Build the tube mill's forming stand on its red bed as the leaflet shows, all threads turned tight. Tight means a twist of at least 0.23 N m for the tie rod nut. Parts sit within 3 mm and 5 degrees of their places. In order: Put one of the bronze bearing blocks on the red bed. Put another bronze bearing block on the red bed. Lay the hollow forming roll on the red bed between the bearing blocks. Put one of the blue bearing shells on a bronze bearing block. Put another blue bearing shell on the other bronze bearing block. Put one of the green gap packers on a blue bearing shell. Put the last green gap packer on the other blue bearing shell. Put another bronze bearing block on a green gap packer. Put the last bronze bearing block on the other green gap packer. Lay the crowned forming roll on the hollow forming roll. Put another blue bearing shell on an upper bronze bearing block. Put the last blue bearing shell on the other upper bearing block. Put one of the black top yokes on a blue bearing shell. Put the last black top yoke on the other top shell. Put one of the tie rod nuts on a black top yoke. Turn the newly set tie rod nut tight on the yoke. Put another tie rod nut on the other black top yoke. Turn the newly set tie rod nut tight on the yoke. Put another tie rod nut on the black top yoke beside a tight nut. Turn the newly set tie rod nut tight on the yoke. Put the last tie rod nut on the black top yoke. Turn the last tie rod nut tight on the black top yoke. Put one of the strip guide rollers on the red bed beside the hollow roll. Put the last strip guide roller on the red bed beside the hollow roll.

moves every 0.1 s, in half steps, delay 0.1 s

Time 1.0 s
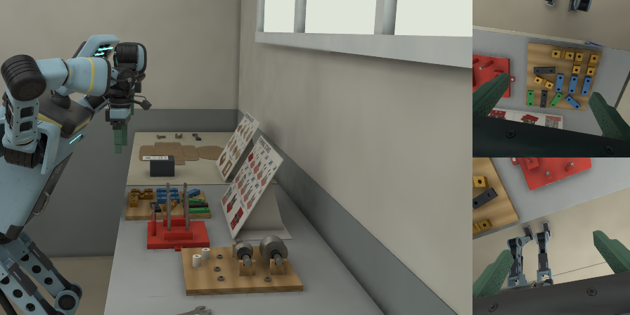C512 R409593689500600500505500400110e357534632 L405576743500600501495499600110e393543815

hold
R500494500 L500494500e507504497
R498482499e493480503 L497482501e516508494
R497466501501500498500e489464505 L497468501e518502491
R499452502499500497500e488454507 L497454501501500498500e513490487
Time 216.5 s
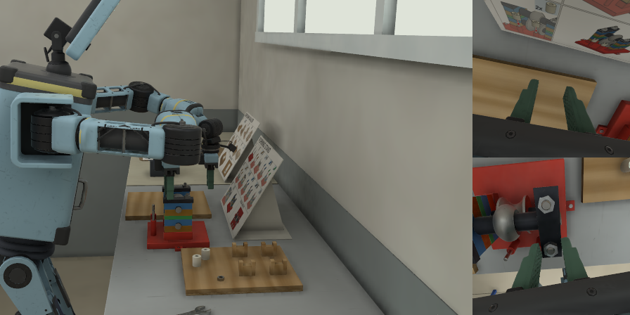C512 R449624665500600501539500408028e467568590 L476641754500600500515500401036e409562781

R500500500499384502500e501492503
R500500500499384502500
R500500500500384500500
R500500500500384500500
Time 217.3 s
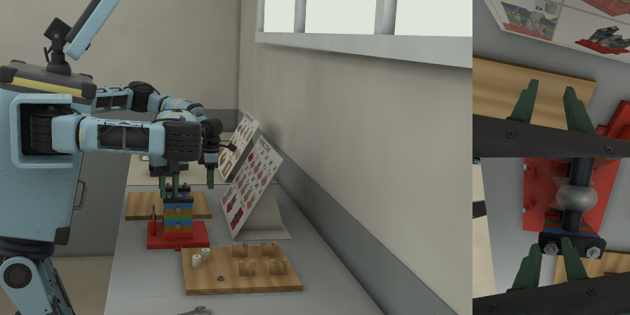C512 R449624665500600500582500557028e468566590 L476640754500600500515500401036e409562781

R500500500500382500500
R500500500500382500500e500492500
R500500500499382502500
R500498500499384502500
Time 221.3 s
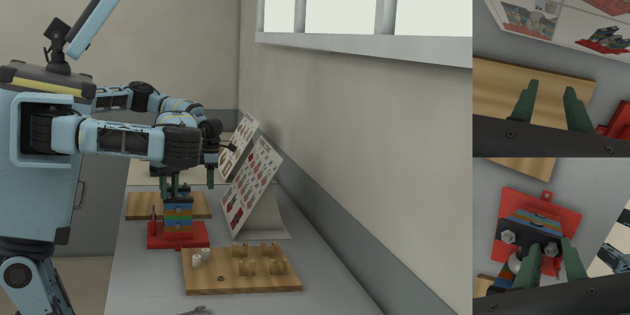C512 R450624665500600500425500434028e467569590 L476640754500600500514500401036e409562781

R499500502500474500500
R500500500500426500500
R500500500500394500500
R500500500500384500500e501490503
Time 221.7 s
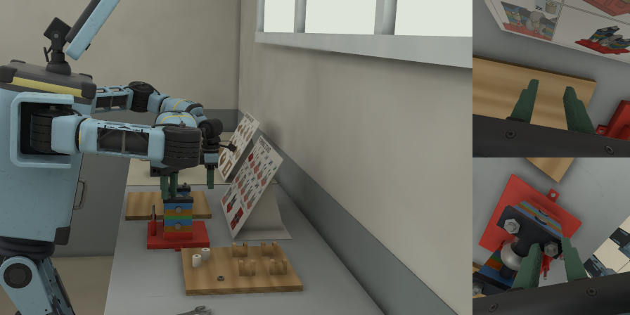C512 R449624665500600500453500412028e467569590 L476641754500600500515500401036e409562781

R500500500499382502500
R500500500499384502500
R500498500500384500500
R500498500500384500500e499492502
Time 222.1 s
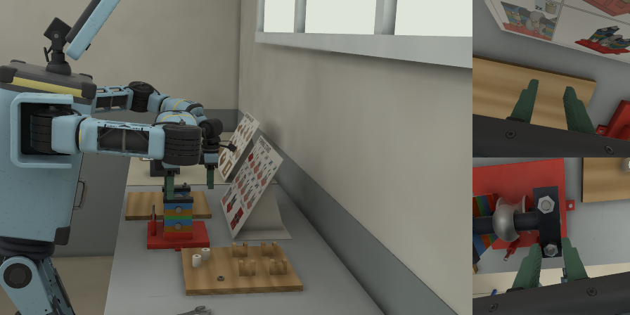C512 R449624665500600500540500408028e467568590 L476641754500600500515500401036e409562781

R500500500499384502500
R500500500499382502500
R500502500499384502500
R500500500500384500500e502492501
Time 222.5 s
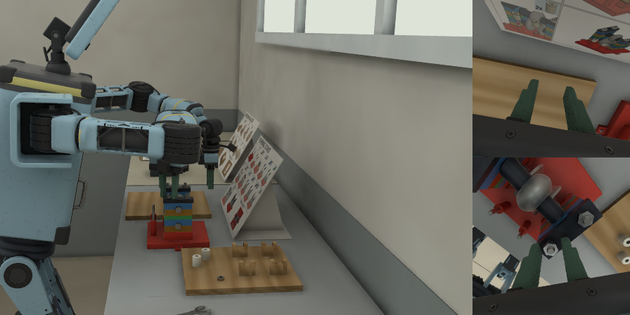C512 R449624665499600500596501473028e467567590 L476641754500600500515500401036e409562781

R500500500500384500500
R500500500500384500500
R500498500500382500500
R500498500497382501500e501492503
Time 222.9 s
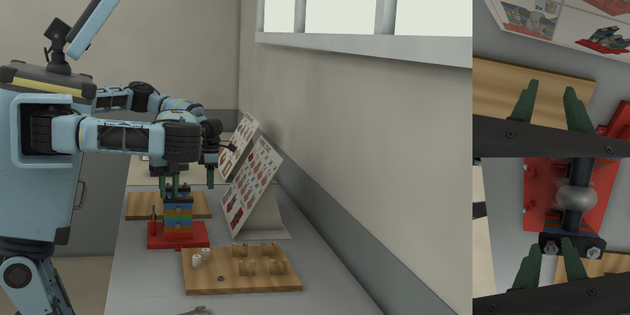C512 R449624665500600500582500558028e467567590 L476640754500600500515500401036e409562781

R500500500497384501500
R502500501500386500500
R500500500501386503500e499496497
R500500500499384502500
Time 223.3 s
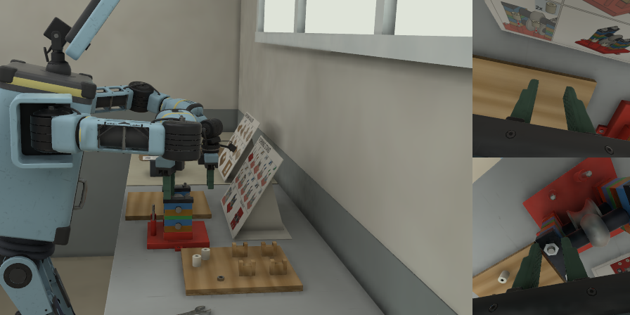C512 R449624665500600500507500600028e467566590 L476641754500600500515500401036e409562781

R500500500500382500500
R500500500499384502500
R500498500499388502500e500492500
R500500500500400500500
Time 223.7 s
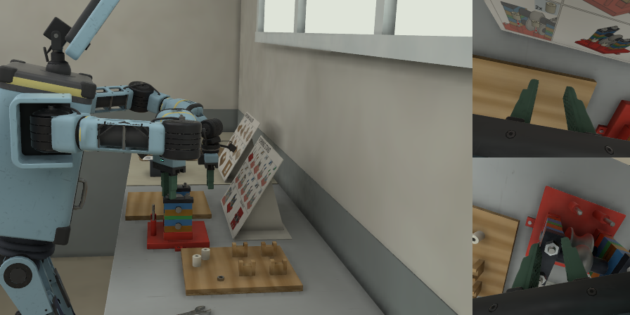C512 R449624665500600500427500568028e467565590 L476641754500600500515500401036e409562781

R500500500500430500479
R500500500500468500500
R500500500
hold
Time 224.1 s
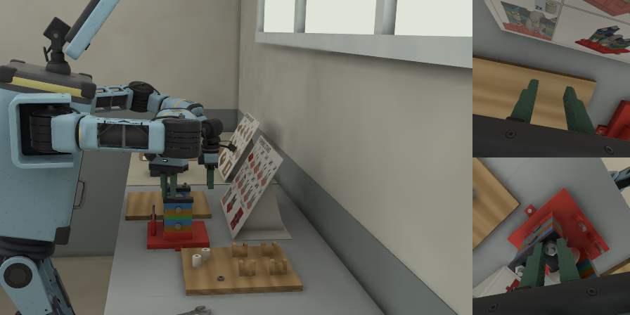C512 R449624665500600500405500532017e467564591 L476641754500600500515500401036e409562781

hold
hold
R501500498500550500500
R501500498500600500500e500500500
R501500498501614498500
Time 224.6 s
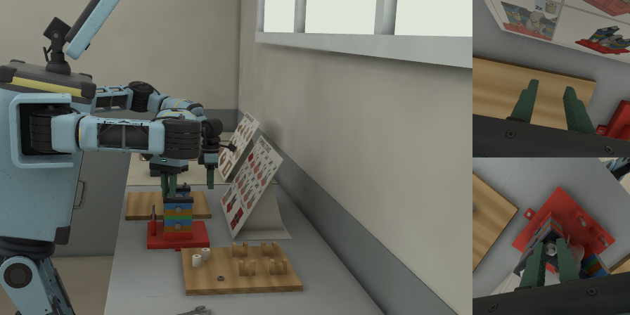C512 R449624665500600500417500555016e467565590 L476641754500600500515500401036e409562781

R501500498501616498500
R501500498501616498500e502500501
R501500498500616500500
R501500498498616499500
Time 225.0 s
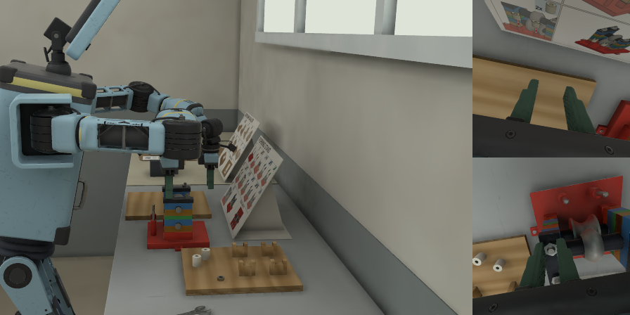C512 R449624665500600500490500600016e467565590 L476641754500600500515500401036e409562781

R501500498499616497500
R501500498501616498500e497498501
R501500498501618498500
R501500498500616500500
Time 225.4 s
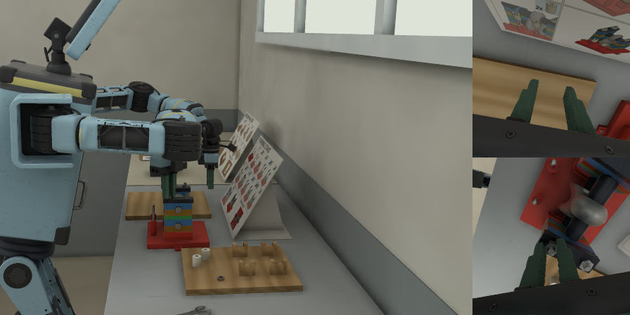C512 R449624665500600500571500570016e467566590 L476640754500600500515500401036e409562781

R501500498500616500500
R501500498501616498500e502500501
R501500498501616498500
R501500498499616497500
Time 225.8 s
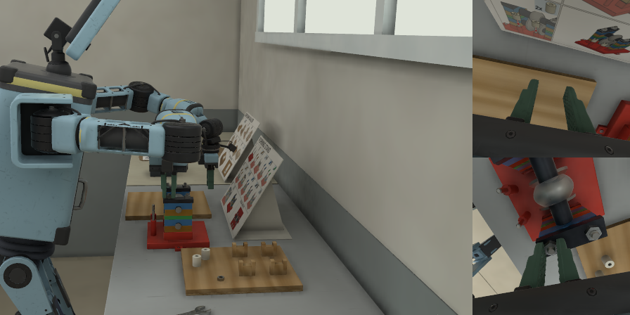C512 R449624665500600500599500489016e467567590 L476641754500600500514500401036e409562781

R501500498499616497500e499500502
R501500498501616498500
R501500498501616498500
R501500498500616500500e500502500
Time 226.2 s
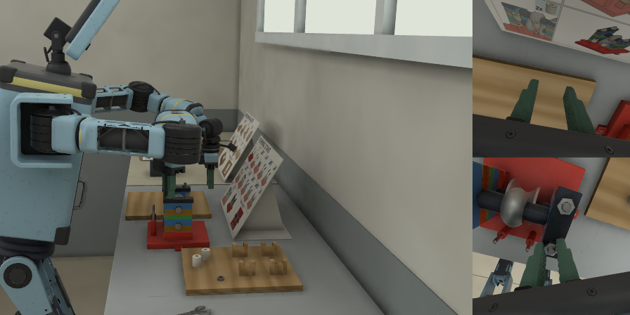C512 R449624665500600500554500416016e467568590 L476640754500600500515500401036e409562781

R501500498500618500500
R501500498501616498500
R501500498501614498500e500502500
R501500498501606498500
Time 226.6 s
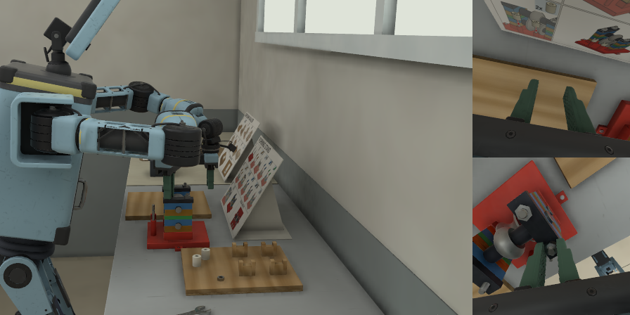C512 R449624665500600500469500405016e467569590 L476641754500600500514500401036e409562781

R500500500499590497512
R501500498499552497500
R500500500500518500500
hold
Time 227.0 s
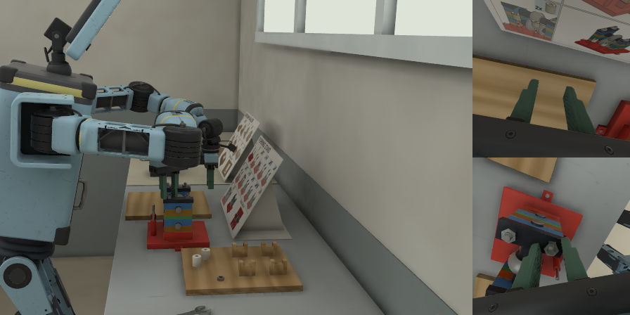C512 R450624665500600500425500434028e467569590 L476640754500600500515500401036e409562781

R500500500500490500500
R500500500500450500500
R500500500500406500500e498492499
R500500500499386502500
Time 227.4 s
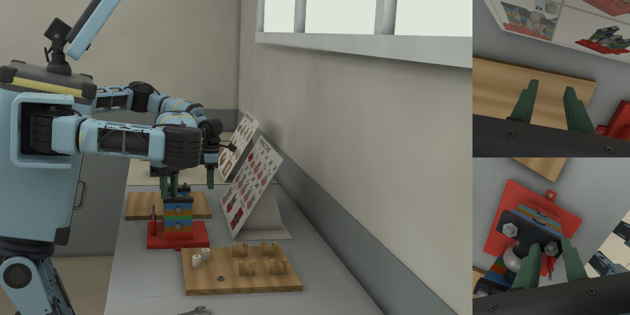C512 R449624665500600500444500417028e467570590 L476641754500600500515500401036e409562781

R500500500499384502500
R500502500499384502500
R500498500499384502500e503490499
R500498500499384502500
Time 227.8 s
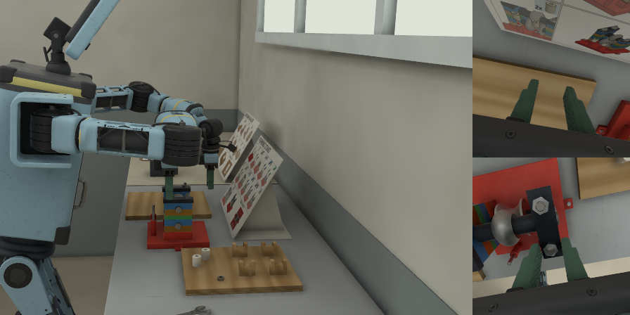C512 R450624665500600500529500404028e467569590 L476641754500600500514500401036e409562781

R499500502499384502500
R500500500500384500500
R500500500500382500500e499492497
R500500500499384502500
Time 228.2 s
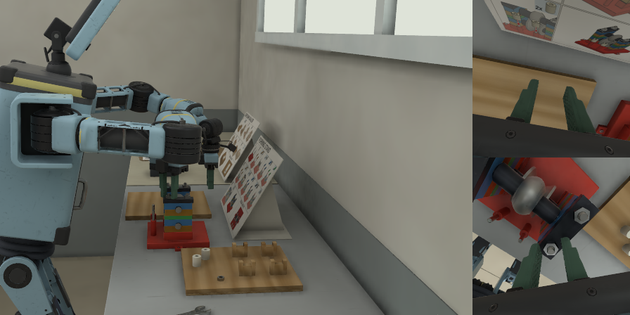C512 R449624665500600500593500463028e467568590 L476640754500600500515500401036e409562781

R500500500499384502500
R500500500499382502500
R500498500499384502500e500492500
R500500500500384500500
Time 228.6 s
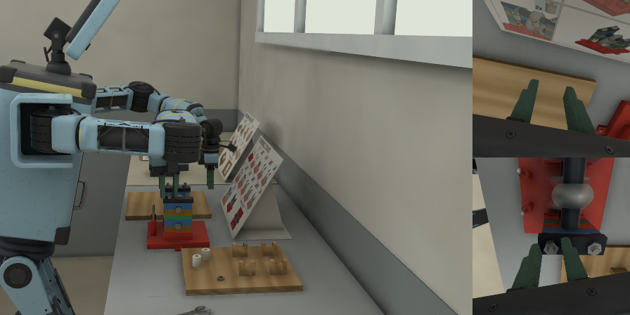C512 R449624665500600500587500548028e467567590 L476641754500600500515500401036e409562781

R500500500500384500500
R500500500499386502500
R502498501499384502500e502492501
R500500500500384500500
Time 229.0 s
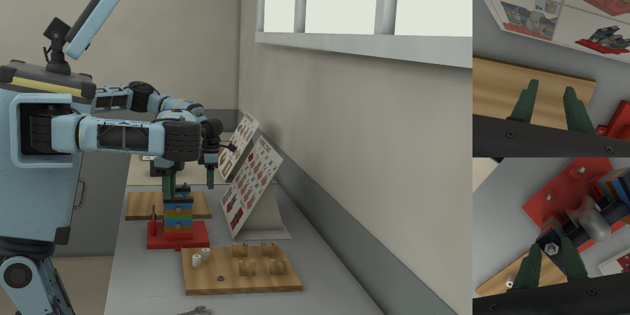C512 R449624665500600500518500598028e467566590 L476641754500600500514500401036e409562781

R500500500500382500500
R500500500499384502500
R500500500499388502500e500494500
R500500500500396500500
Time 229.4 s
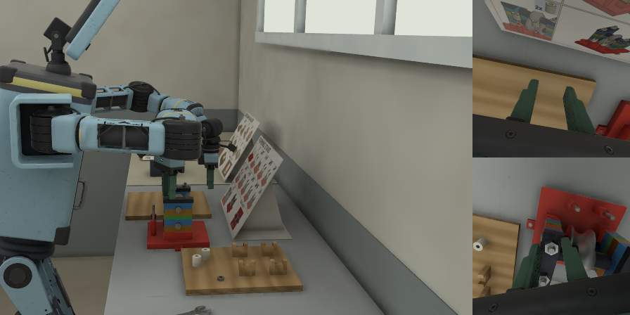C512 R449624665500600500435500576028e468565590 L476640754500600500515500401036e409562781

R500500500500410500479
R500500500500446500500
hold
R501498498500498500500
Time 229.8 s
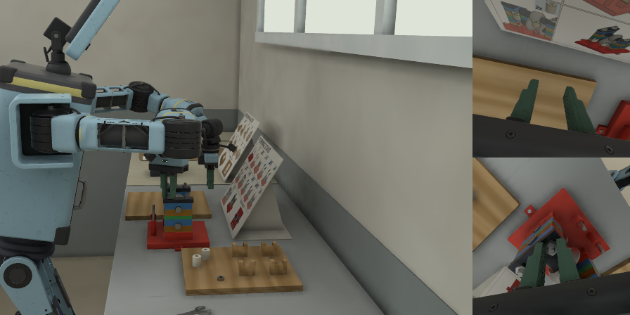C512 R449624665500600500405500532016e467565590 L476641754500600500515500401036e409562781

R501498498500508500500
R501500498500550500500
R500500500500594500500e500498500
R501500498501614498500
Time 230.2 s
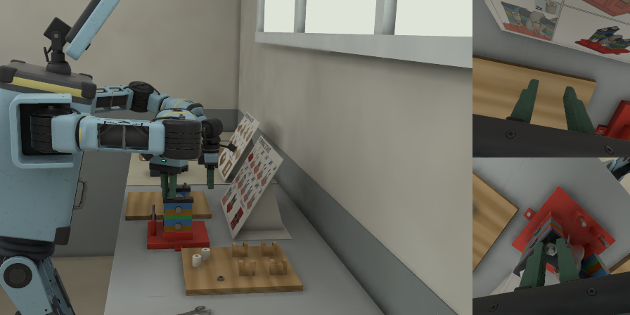C512 R449624665500600500416500555016e467565590 L476640754500600500515500401036e409562781

R501500498501618498500
R501500498501618498500
R501500498501616498500e500498500
R501500498501618498500
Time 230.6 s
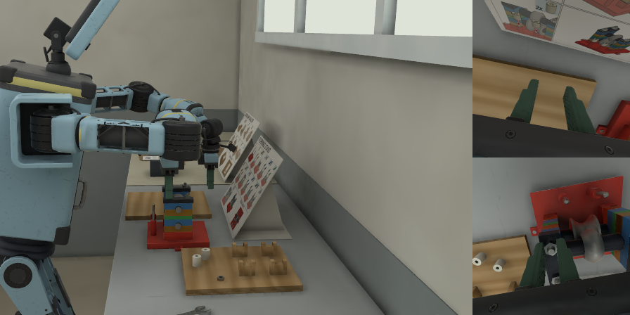C512 R449624665500600500490500600016e467566590 L476641754500600500515500401036e409562781

R501500498500616500500
R501500498500614500500
R501500498501616498500e500498500
R501500498499616497500
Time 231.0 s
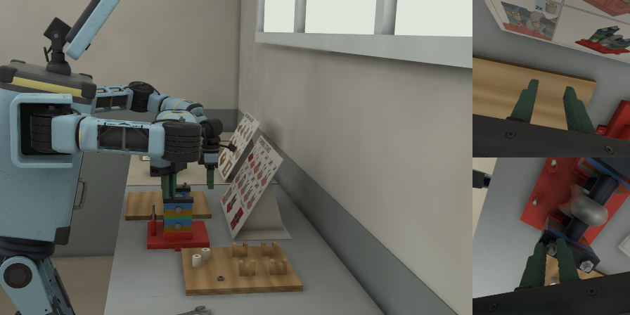C512 R449624665500600500571500570016e467567590 L476641754500600500515500401036e409562781

R501500498498616499500
R501500498500616500500
R501500498501618498500e500500500
R501500498501618498500
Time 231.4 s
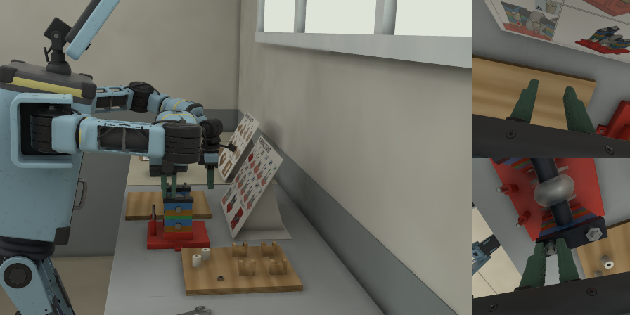C512 R449624665500600500599500489016e467567590 L476641754500600500515500401036e409562781

R501500498501616498500
R501500498501618498500e500500500
R501500498501608498500
R501500498500568500500
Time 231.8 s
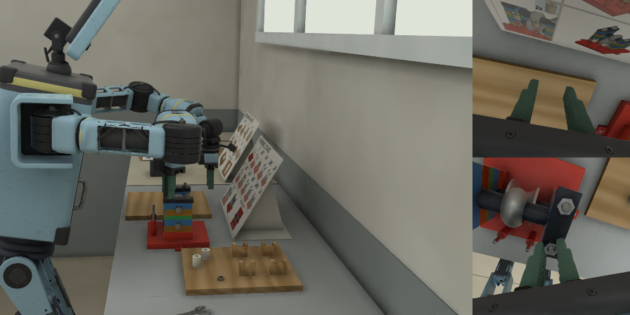C512 R449624665500600500555500416016e467567590 L476641754500600500515500401036e409562781

R501500498500530500500
R501500498498530499500
R501500498498546499500
R501500498500550500500
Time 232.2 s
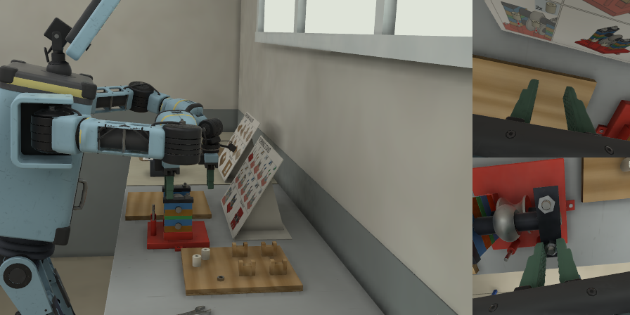C512 R449624665500600500524500403016e468568590 L476640754500600500515500401036e409562782

R501500498500546500500
R501500498500538500500
R500500500499534497500
R500500500499534497500e499492502
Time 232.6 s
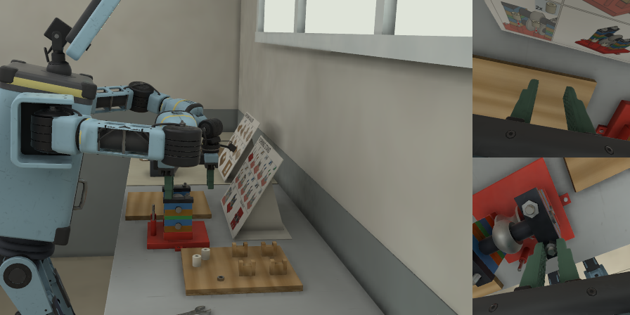C512 R449624665500600500493500400016e467569590 L476640754500600500515500401036e409562782

R500500500500532500500
R500500500500522500500
hold
hold
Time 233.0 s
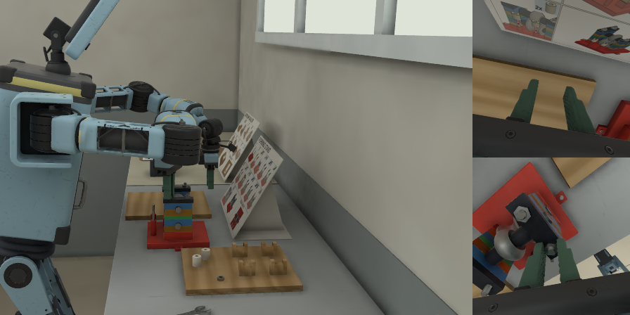C512 R449624665500600500475500403017e467568590 L476641754500600500515500401036e409562781

hold
R500500500500502500512
hold
hold
hold
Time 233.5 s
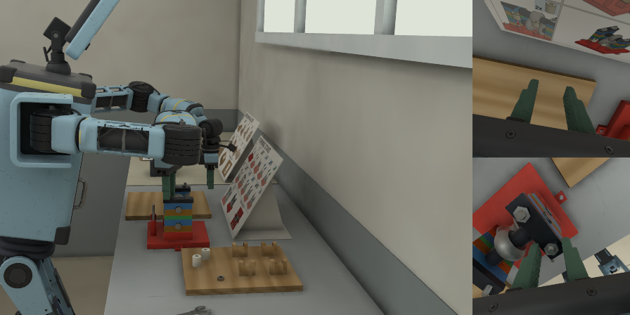C512 R449624665500600500475500403029e467568590 L476641754500600500514500401036e409562781

R501486498
R502462497500498500500
R513460477499484502500
R532484444499466502500
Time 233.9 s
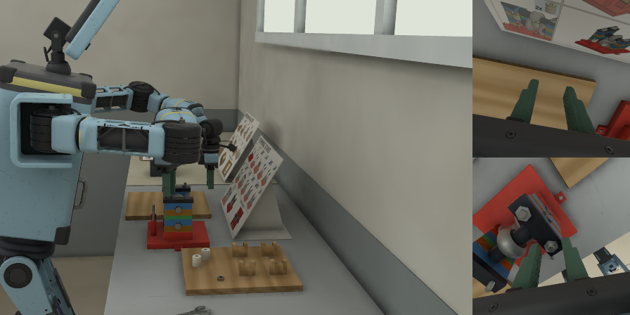C512 R450620665501600500475500403029e467566590 L476640754500600500515500401036e409562781

R548508421502452501500
R552526410500444500500
R554536408499442502500
R554540408499442502500
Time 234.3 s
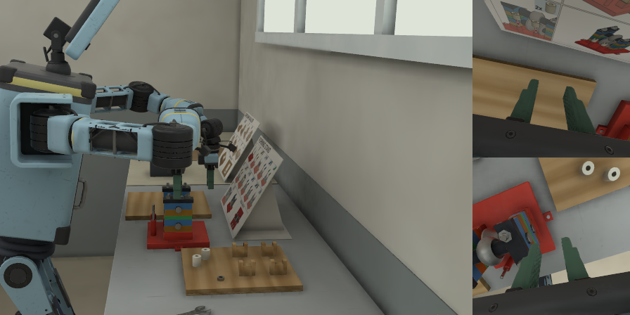C512 R459621650500600501508501400029e463567573 L476641754500600500514500401036e409562781

R554538411500442500500e460504423
R554538408498442499500
R555538407498440499500
R552538410499442502500
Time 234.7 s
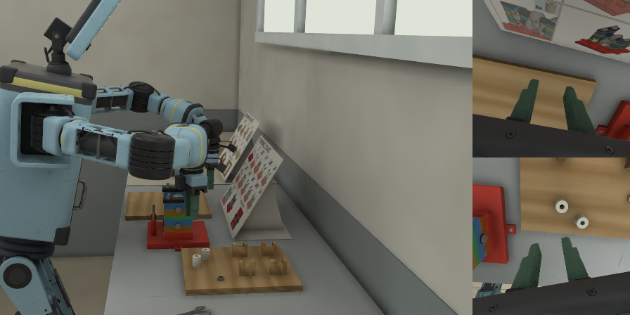C512 R471630630500600500550500414029e454569555 L476641754500600500515500401036e409562782

R554540408499442502500
R552538410500442500500
R552538410500442500500
R550538413500444500500e479500481
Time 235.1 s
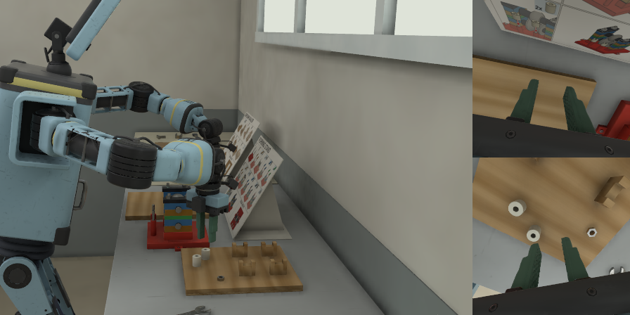C512 R483638610500600501582501443029e445571544 L476640754500600500515500401036e409562782

R540540433498456499500
R523544462498474499500
R508538484500488500500
R505516496
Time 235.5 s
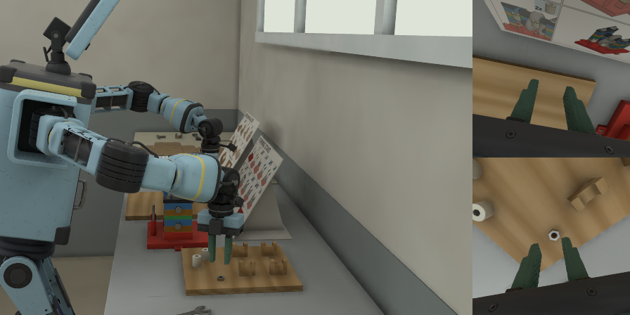C512 R492647596499600500596501472029e442572541 L476640754500600500514500401036e409562781

R501502498498498499500
hold
R499500502500500500500
hold
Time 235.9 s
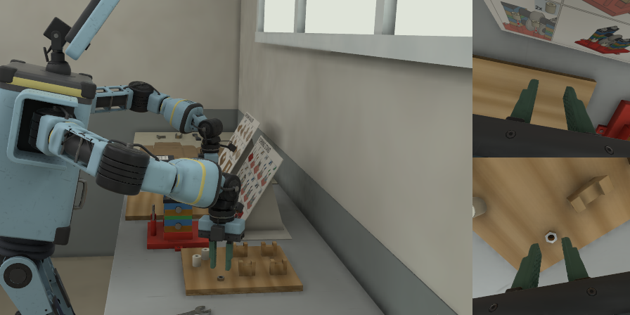C512 R493649595500600500597500475029e442573541 L476640754500600500514500401036e409562781

hold
hold
R499500502
hold
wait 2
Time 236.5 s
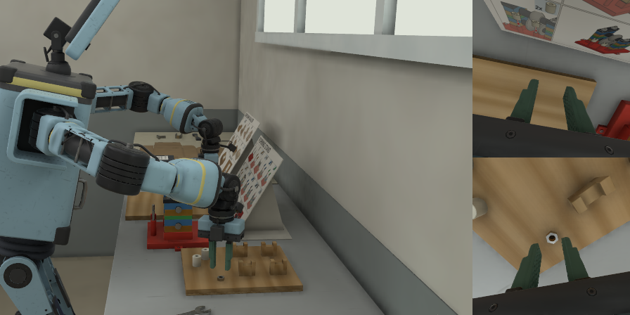C512 R492649595500600500597500474029e442573541 L476640754500600500515500401036e409562781

R502516501
R503530502
R503536502500498500500
R502534501
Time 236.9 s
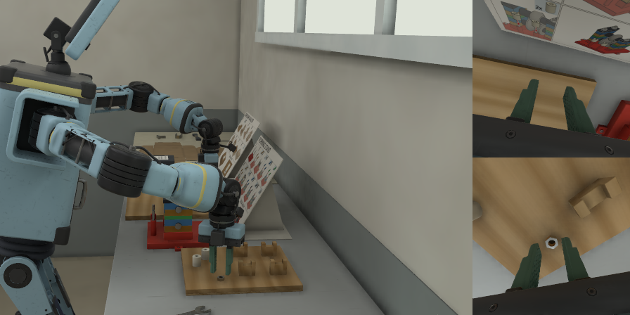C512 R493654596500600500597500474029e442574542 L476641754500600500515500401036e409562781

R500520500
hold
hold
R500500500500500500480
hold
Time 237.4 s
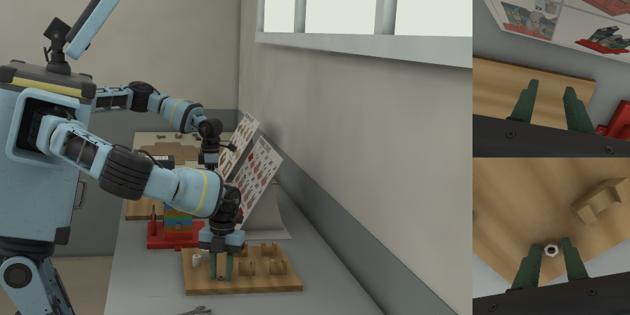C512 R493657596500600500597500475029e443576543 L476640754500600500514500401036e409562781

hold
hold
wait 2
R499478509500494500500
R496456524500482500500
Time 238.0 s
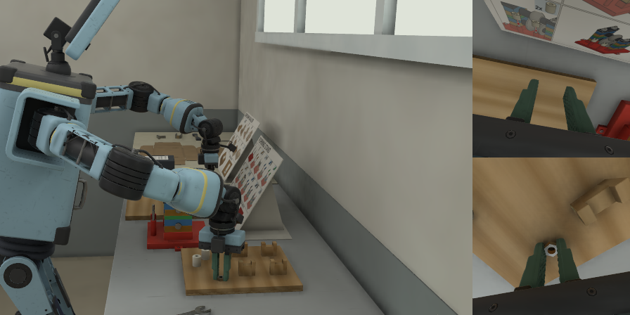C512 R493657596500600500597500475016e443576543 L476640754500600500515500401036e409562781

R493454558500456500500
R490462592500430500500e538488540
R488464609499414502500e550488555
R488462617499410502500e551490565
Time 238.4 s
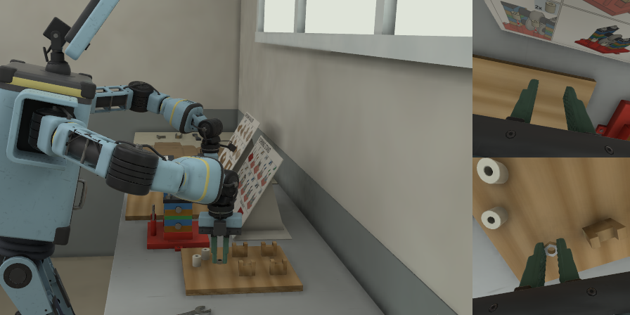C512 R491648608500600500600500507016e447573547 L476640754500600500515500401036e409562781

R485464617501410503500e551492572
R485458620502408501500
R483464616500408500500
R483460616502408501500
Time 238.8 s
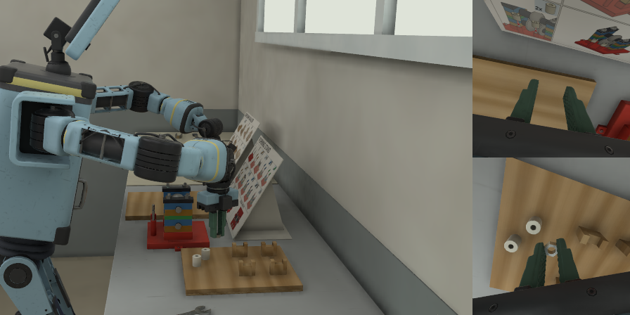C512 R488640633500600500571500570016e459571564 L476641754500600500515500401036e409562781

R476460616502406501500
R469460616500406500500e530478596
R464460613500404500500e521474598
R455460607500404500500e515478594
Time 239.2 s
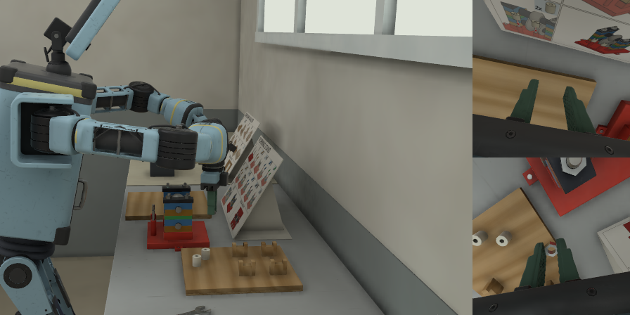C512 R482631659500600500507500600016e466568584 L476641754500600500515500401036e409562781

R443458601502406501500e508480589
R430462591499408502500
R416460579500412500500
R404468566500418500500
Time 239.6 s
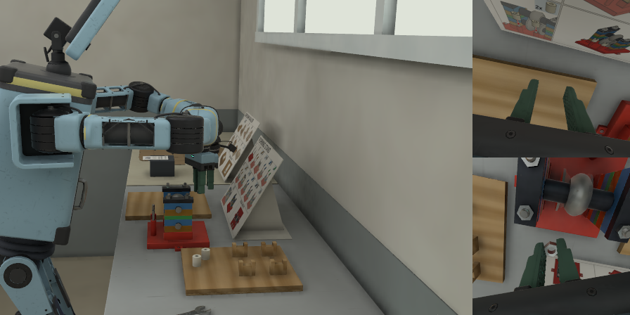C512 R469622681500600500438500579016e468563604 L476640754500600500515500401036e409562781

R405470557502426501500
R417476546501438503500e491484557
R441494531499456502500
R467514517500476500500
